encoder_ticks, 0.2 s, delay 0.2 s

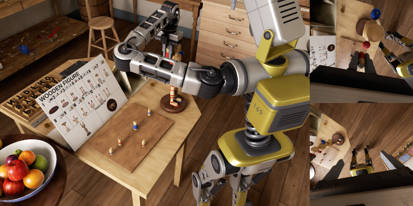R joints 151 18 -121 79 -34 98 -131, 392 -94 546, 0 0 -100, 0 -100 0, 110. L joints 104 59 -84 113 -77 104 8, 388 252 356, 0 1 -100, -74 -68 0, 18. Torso joints 456. Base. Camera -551 577 983, 70 -20 -68, -27 -96 0
3771,2254,670,2952,1663,3164,553,110,3227,2724,1095,3329,1177,3232,2136,18,456,0,0,2048

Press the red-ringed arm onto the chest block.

3771,2255,670,2952,1663,3163,553,110,3243,2660,1109,3295,1199,3247,2174,0,456,0,0,2048
